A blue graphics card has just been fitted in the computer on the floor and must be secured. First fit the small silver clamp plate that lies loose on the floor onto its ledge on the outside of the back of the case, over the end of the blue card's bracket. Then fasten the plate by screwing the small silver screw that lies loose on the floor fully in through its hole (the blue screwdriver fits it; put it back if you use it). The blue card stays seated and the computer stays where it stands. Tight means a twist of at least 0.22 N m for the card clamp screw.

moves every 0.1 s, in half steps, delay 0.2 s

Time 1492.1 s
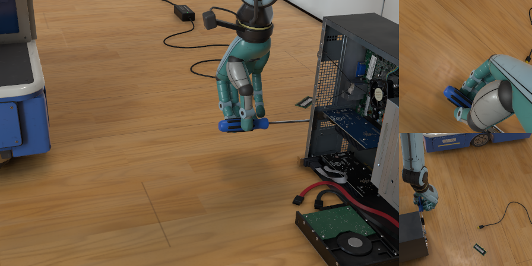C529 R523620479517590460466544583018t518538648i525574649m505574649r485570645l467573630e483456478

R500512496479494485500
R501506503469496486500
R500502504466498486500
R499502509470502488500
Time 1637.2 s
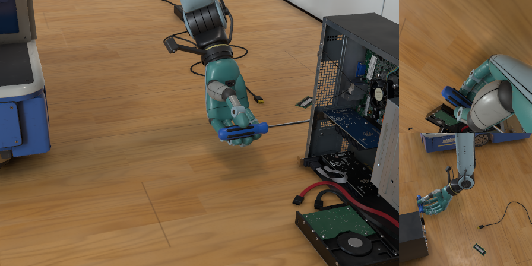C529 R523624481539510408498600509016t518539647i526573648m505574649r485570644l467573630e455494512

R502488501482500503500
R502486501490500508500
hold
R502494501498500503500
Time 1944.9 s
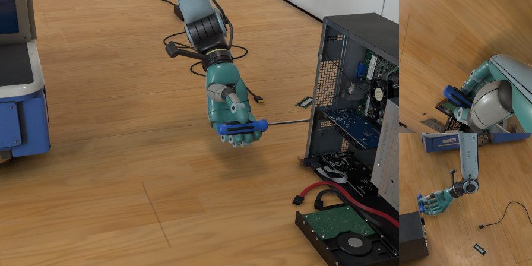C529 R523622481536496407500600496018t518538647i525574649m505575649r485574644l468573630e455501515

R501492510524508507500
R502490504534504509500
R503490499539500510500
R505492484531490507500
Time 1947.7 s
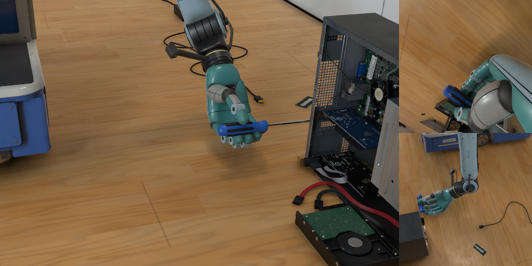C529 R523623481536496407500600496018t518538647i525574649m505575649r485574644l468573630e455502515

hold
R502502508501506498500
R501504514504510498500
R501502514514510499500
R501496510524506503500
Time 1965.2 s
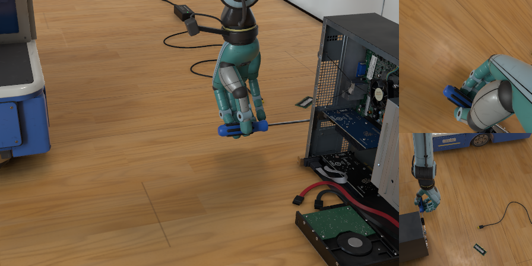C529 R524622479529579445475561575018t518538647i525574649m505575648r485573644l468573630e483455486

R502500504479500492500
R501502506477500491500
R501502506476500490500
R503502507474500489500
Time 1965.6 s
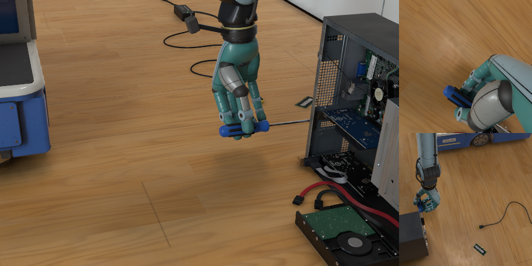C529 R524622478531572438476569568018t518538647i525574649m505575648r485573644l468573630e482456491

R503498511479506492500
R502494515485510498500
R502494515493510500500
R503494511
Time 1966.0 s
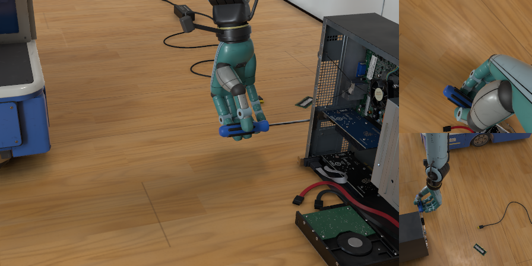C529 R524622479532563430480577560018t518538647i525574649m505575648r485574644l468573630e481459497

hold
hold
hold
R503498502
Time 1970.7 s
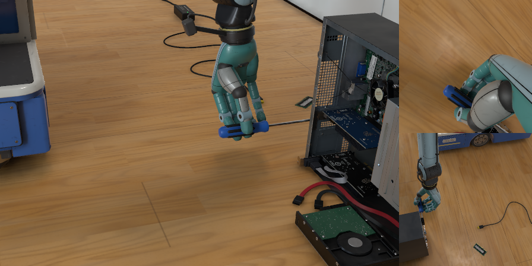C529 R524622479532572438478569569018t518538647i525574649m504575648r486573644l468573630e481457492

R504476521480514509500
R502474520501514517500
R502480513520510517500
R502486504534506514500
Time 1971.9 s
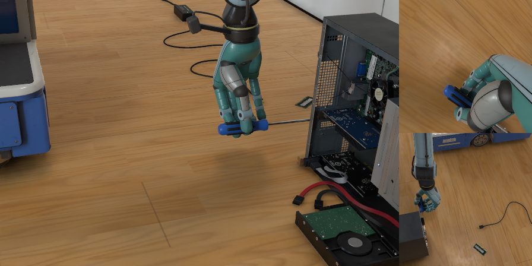C529 R524622479529577444476563574018t518538647i525574649m504575648r486573644l468573630e482456487

R501502506477500491500
R501504506471502489500r500498499
R504498509470504491500
R503490511478506498500
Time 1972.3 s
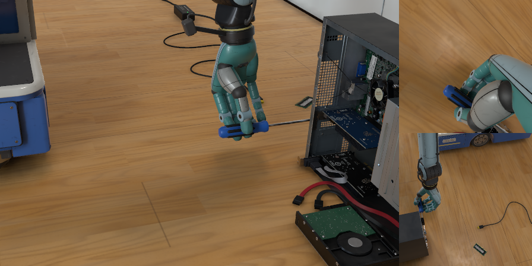C529 R524622479532571437478570568018t518538647i525574649m504575648r486573644l468573630e479458492

R503486511487506502500
R504488509493504503500
hold
hold
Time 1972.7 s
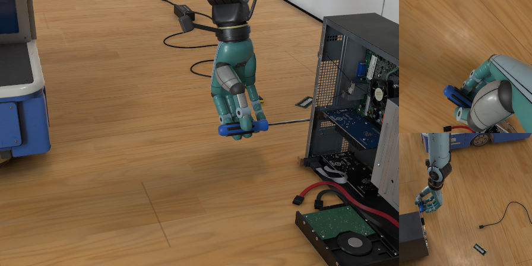C529 R524621480531563429481578560018t518538647i525574649m504575648r486574644l468573630e477460497

hold
R503498502
R500498500
R496498500
hold
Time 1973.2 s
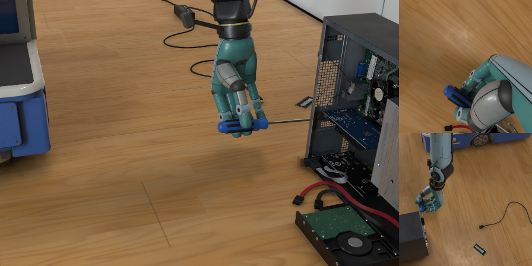C529 R523621480530562428481578560018t518538647i525574649m504575648r486574644l468573630e477460498

hold
hold
hold
hold
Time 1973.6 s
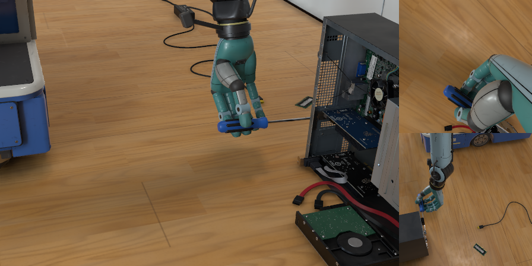C529 R523621480531562428481578560018t518538647i525574649m504575648r486574644l468573630e476460498

hold
Rt498516495m501495498r500498500
R498500499
R497504498
hold
R498504499
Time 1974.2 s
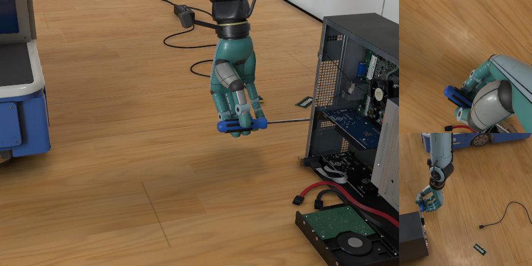C529 R523621480530562428481578560018t517538647i525574649m505575648r485574645l468573630e476460498

hold
hold
hold
R499498502
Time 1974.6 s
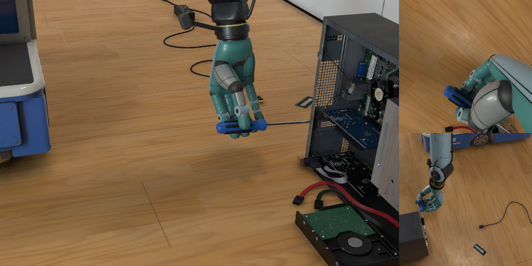C529 R523621480530562428481578560018t517538647i525574649m505575648r485574645l468573630e476460497

R499496502
hold
hold
Rt500516495i499489497r500497499
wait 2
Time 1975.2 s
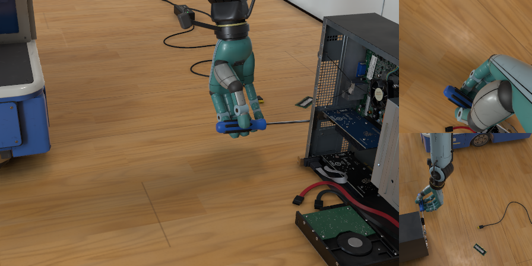C529 R522621480530562428481578560018t517538647i525574649m505575648r485574645l468573630e476460498

R502496501
hold
hold
hold
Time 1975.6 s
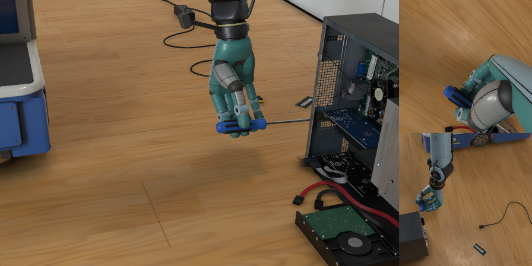C529 R523621480530562428481578560018t517538647i525574649m505575648r485574644l468573630e476460498

R500498500
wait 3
R501500498
R504500500
R506500501
R506500501
hold
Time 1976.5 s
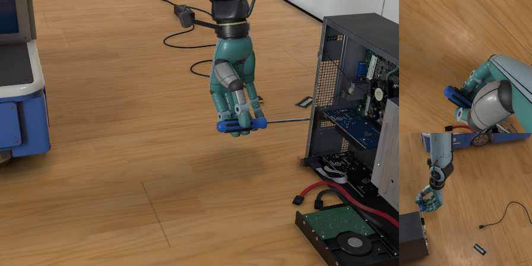C529 R523621480530562428481578560018t517538647i525574649m505575648r485574644l468573630e476460498

hold
hold
R498500499501500498500
R494502499
hold
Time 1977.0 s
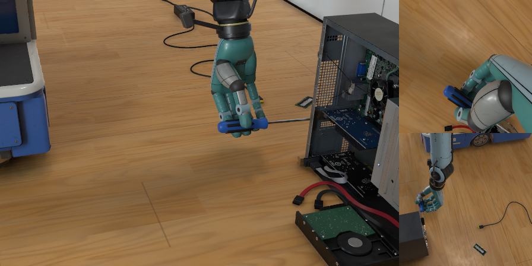C529 R523621480530562428481578560018t517538647i525574649m505575648r485574644l468573630e476460498

R494502499
hold
hold
hold
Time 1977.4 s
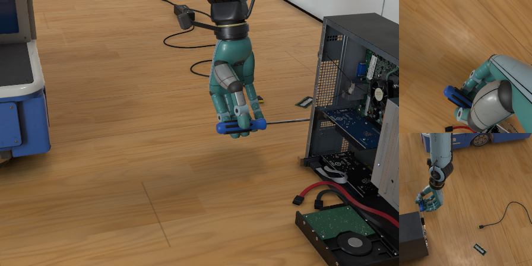C529 R522621480531563428481578560018t517538647i525574649m505575648r485574644l468573630e476460497

hold
R503500499
R506500501
R509500501
R508500502
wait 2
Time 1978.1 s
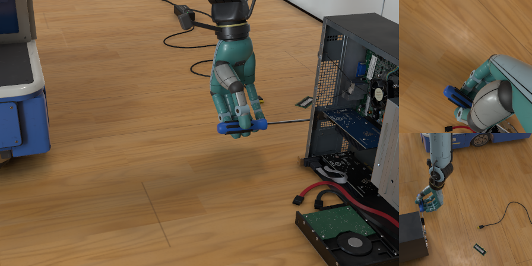C529 R523621480531563428481578560018t517538647i525574649m505575648r485574644l468573630e476460497

hold
R502494508500506500500
R502490515501510503500
R501490514512510507500
R502490508524508510500
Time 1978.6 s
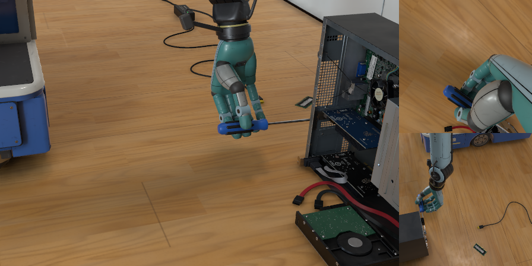C529 R523621480530563428482578560018t518538647i525574649m505575648r485574644l468573630e476460498

R503490499533504511500
R505492496534502509500
R505494491532498506500
R507500481523488500500
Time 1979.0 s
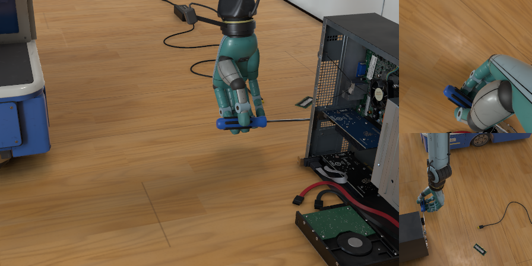C529 R523620482523572434480570569018t518538647i525574649m505575648r485574644l468573630e480456493

R507506469512480496500
R506508471500482493500
R505506484489488491500
R502504497484494492500
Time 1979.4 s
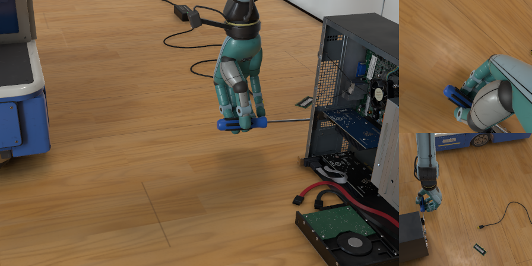C529 R524621480526579444476561575018t518538647i525574649m505575648r485574644l468573630e482455487

R502502504477498491500
R501504506471500489500e461526544
R502502508468502487500e448536550
R500496519474512493500e458530549
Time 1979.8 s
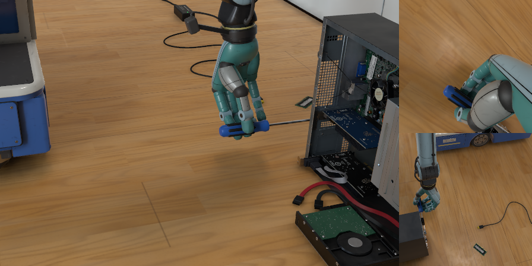C529 R524622478531573439475568569018t518538647i525574649m505575648r485574644l468573630e480457491

R498490529484520499500
R499488528503520507500
R501488517523512509500
R502490504531506510500
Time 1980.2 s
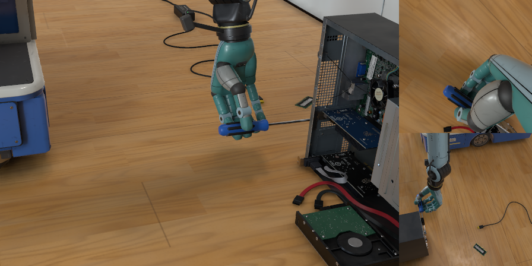C529 R523621481529564429481577561018t518538647i525574649m505575648r485574644l468573630e475461497

R504492498534504509500t500516495i500488496r499498500
R505494491532498506500
R508502479523488500500
R507506469512480496500
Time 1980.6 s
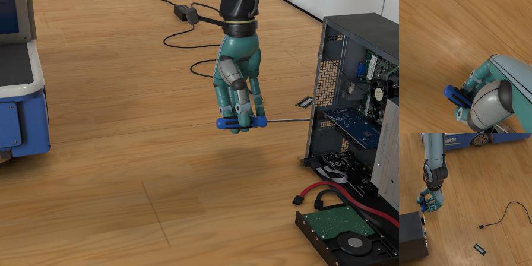C529 R523620482522575437480566572018t518538647i525574649m505575648r485574645l468573630e480456491

R508508472498482492500
R505504484488488493500r501497499
R502502497482494491500
R501502503476498490500
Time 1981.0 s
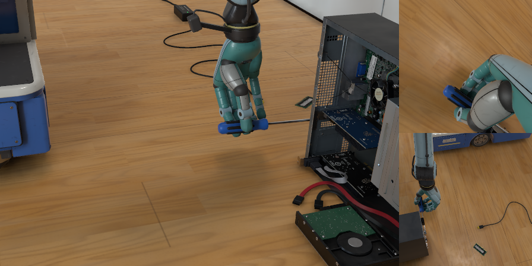C529 R524621479528578444475562574018t518538647i525574649m505575648r484574645l468573630e480456487

R500504507468500487500
R501502510468504487500
R501498514476508493500
R499494516486510496500
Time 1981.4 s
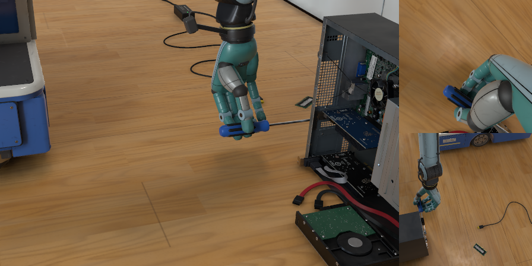C529 R524622478533569435477572565018t518538647i525574649m505575648r485573645l468573630e476460493

hold
R502496508
hold
R503498502500502500500
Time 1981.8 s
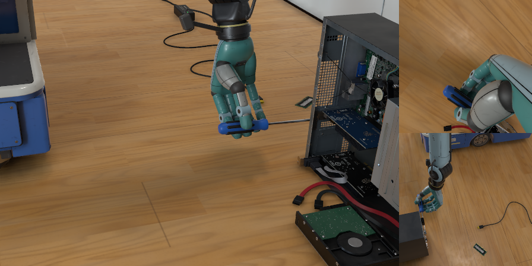C529 R523621480531563429481578560018t518538647i525573649m505575648r485574645l468573630e474461497

hold
hold
hold
hold
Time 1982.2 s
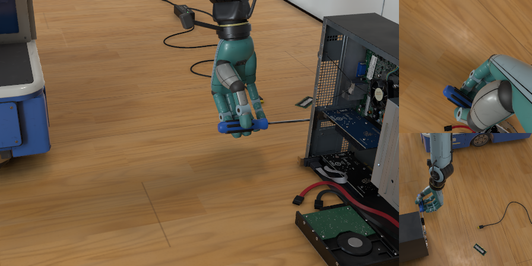C529 R523621480531563428481578560018t518538647i525573649m505575648r485574645l468573630e474461497

R502494508499504502500
R501490514501508506500
R500488512511510509500
R501490506524508510500
R503492499533504511500
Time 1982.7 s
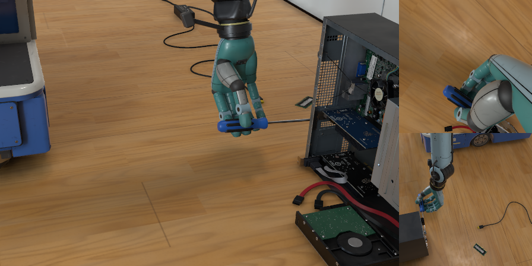C529 R523620481528563428481578560018t518538647i525574649m505575648r485574645l468573630e475460498

R503494495537502509500
R505498489533496504500
R506506475525488497500
R506512471512482491500
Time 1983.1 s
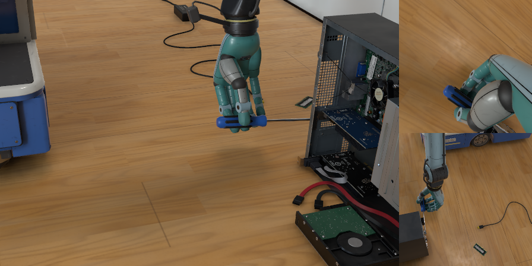C529 R523620482522575438479566572018t518538647i525574649m505575648r485573645l468573630e480456491

R504512474497486489500
R502508489487490490500t498516495m501496499
R501504498482496491500
R501504506477498491500
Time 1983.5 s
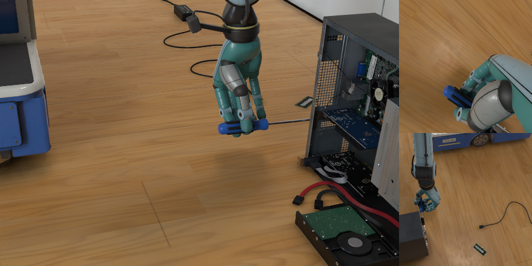C529 R524622479529578444475562574018t518538647i525573649m505575648r485574645l468573630e480456487

R500504507470500488500
R500500512469506490500
R500490523473514498500
R499482528489520507500
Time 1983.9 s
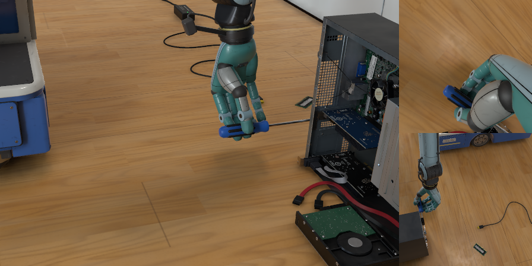C529 R524622479533569436478572566018t518538647i525574649m506575649r485573645l468573630e475460493

R499482521509516512500
R501486510527510514500
R502490501535506512500
R504494493537502509500
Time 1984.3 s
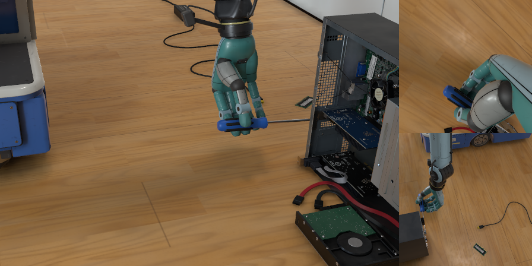C529 R523620482526566430481575564018t518538647i525573649m506575649r485574645l468573630e476459496

R506502483528492501500
R506510471519482493500
R505512473504482490500
R503510483492488490500
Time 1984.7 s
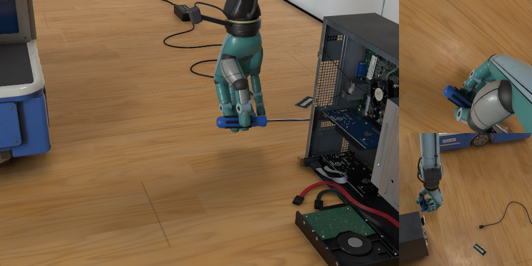C529 R523620481523578442477562575018t518538647i525574649m506575649r485573645l468573630e480456488

R502506497483494490500
R501504503477498491500e464522536
R500504507470500488500
R500500507467504489500
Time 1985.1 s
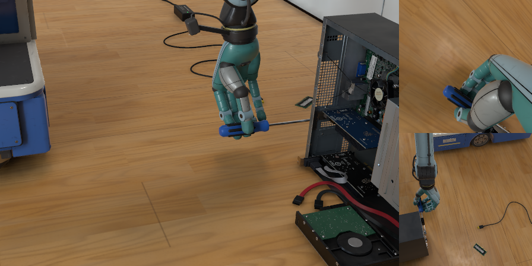C529 R524622478530576442475565572018t518538647i525573649m506575649r485573645l468573630e479457487

R500496512474508493500
R501490514483510497500
hold
hold
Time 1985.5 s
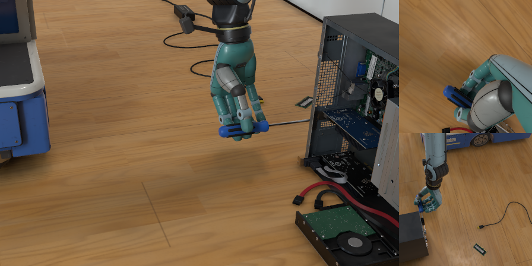C529 R524622479533564431480576561018t518538647i525573649m506575649r485574645l468573630e471462495

hold
hold
R501498510500506500500
R499498516502512501500t500516495r500496499
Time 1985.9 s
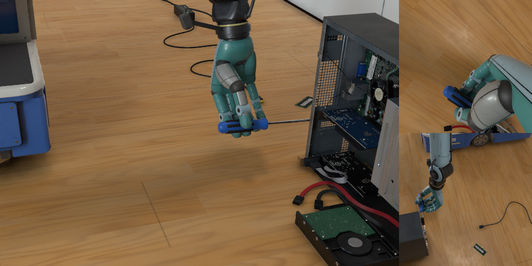C529 R523621480531563429482578560018t518538647i525573649m506575649r485574645l468573630e470463496

R499498516513512506500
R502494508525508509500
R502494501534504509500
R503494495535502508500
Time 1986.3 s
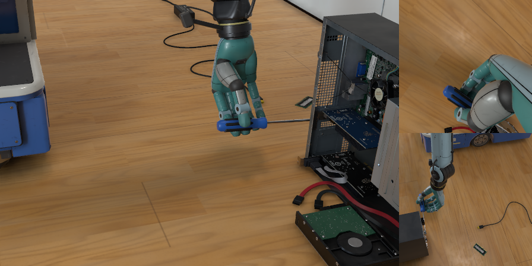C529 R523621482527565429483576563018t518538647i525573649m506575649r485573645l468573630e472461496

R505494489531498507500e540470447
R507496476521486504500
R508496468511478502500
R507500474495480497500
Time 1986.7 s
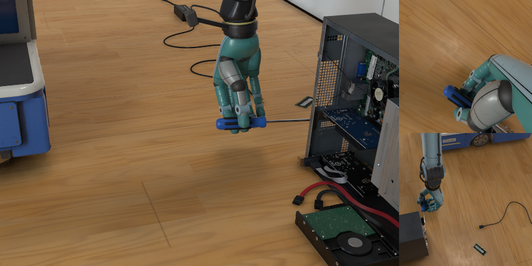C529 R523621482523577441480563575018t518538647i525573649m506575649r485573645l468573630e479457489

R504500486484488495500
R501502498475496491500e473518535
R500504504467498489500e452532548
R499504509466504486500
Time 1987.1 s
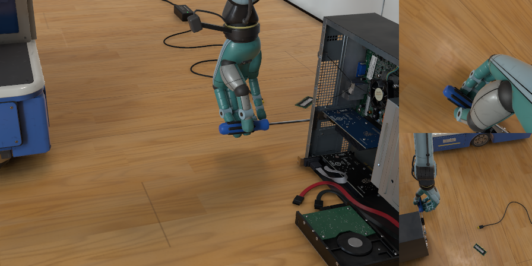C529 R524621478529576442474565572018t518538647i525573649m506575649r485573645l468573630e478457488

R498502522473514490500
R497498531487522494500
R498496527508520502500
R499494513525512506500
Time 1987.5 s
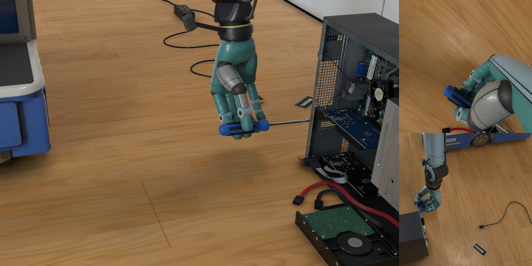C529 R524621480531565430479576561018t518538647i525573649m506575649r485573645l468573630e471462496

R501494503532506508500r501496498
R502494497535502508500
R505494489529496506500
R507496474521484504500
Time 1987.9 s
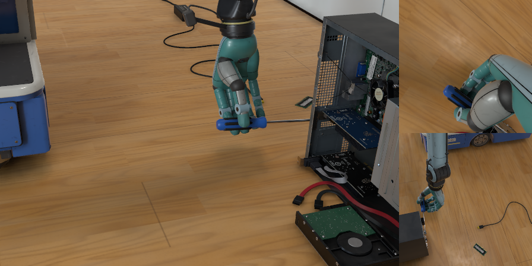C529 R523621482524572436481569570018t518538647i525573649m506575649r485573644l468573630e476458492

R508498468506480501500
R506500475492482498500
R505502489481490493500
R500502500473496490500e468522541
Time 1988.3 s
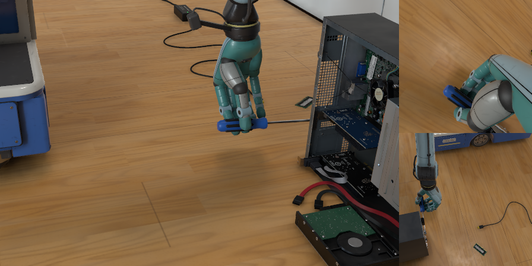C529 R524621480526579444476561575018t518538647i525573649m506575649r485573644l468573630e478456487

R500504504466498486500e445536551
R499502509466502486500
R499500516476508490500t499516495m499496498r500498499
R498498518485512493500
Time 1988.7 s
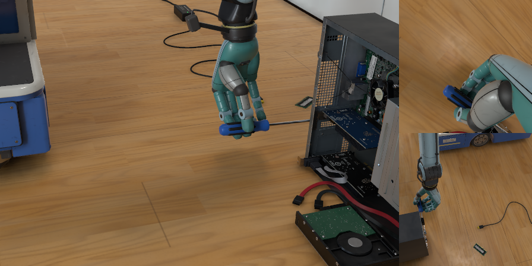C529 R524621478532569435475572565018t518538647i525573649m506575649r485573644l468573630e473461492

hold
hold
hold
hold
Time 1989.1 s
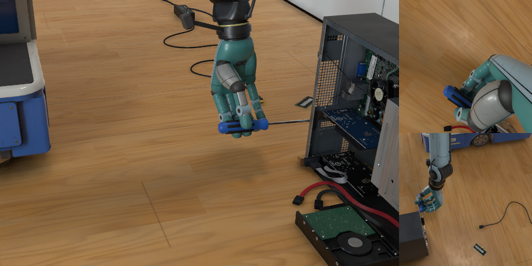C529 R523621480531563428481578560018t518538647i525573649m504575648r485573644l468573630e469463496

hold
R502494508501506503500
R501492514501510506500
R501490514512510507500
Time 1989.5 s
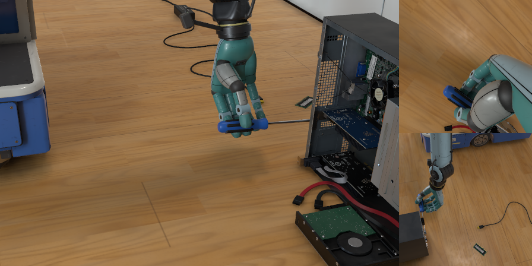C529 R523621480530562428481578560018t518538647i525573649m504575648r485574644l468573630e470463496

R500492507524506510500
R503492499534504509500
R503492495539502510500
R504492490539502510500
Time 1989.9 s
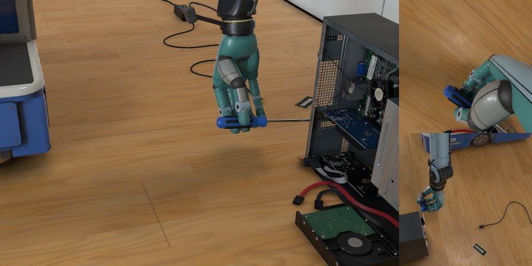C529 R523620482524570433480571567018t518538647i525573649m504575648r485573644l468573630e474460494

R504492490539502510500
R504494490541502509500
R505496491541502509500
R506502483536492503500
